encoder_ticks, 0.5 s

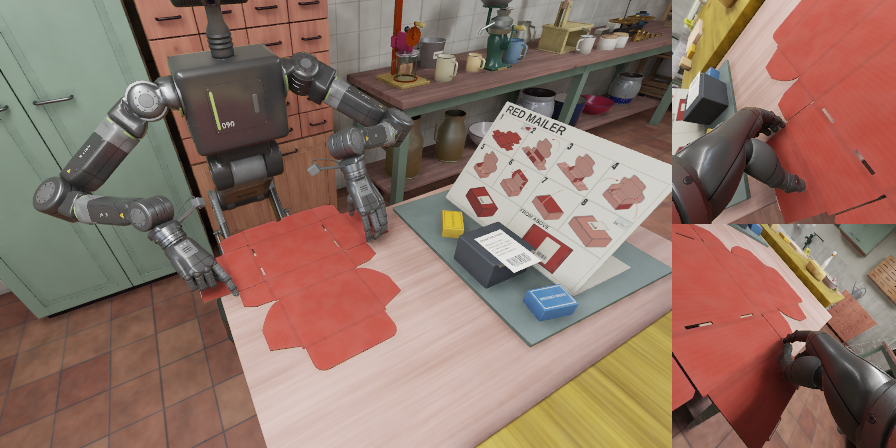R joints 24 56 -36 122 39 -53 25, 453 -212 816, 16 8 -98, 89 42 18, 0, tips 32 78 95, 29 110 121, 5 41 64, -10 37 59, -22 37 55. L joints 53 45 -56 119 39 -95 57, 444 192 843, -16 8 -98, -99 -2 16, 88, tips 15 5 124, 22 -98 126, 4 -98 125, -12 -99 122, -28 -99 105. Torso joints 258. Base. Camera 1075 -174 1430, -71 33 -62, 45 89 -4
2324,2688,1643,3432,2489,1445,2337,0,32,78,95,29,110,121,5,41,64,-10,37,59,-22,37,55,2646,2558,1411,3406,2494,966,2699,88,15,5,124,22,-98,126,4,-98,125,-12,-99,122,-28,-99,105,258,0,0,2048

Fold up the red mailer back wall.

2366,2705,1643,3385,2606,1526,2220,0,32,78,94,29,109,122,5,40,64,-10,37,58,-22,37,55,2634,2619,1454,3470,2562,1073,2580,88,15,5,125,21,-98,126,4,-98,125,-12,-99,122,-28,-100,105,258,0,0,2048
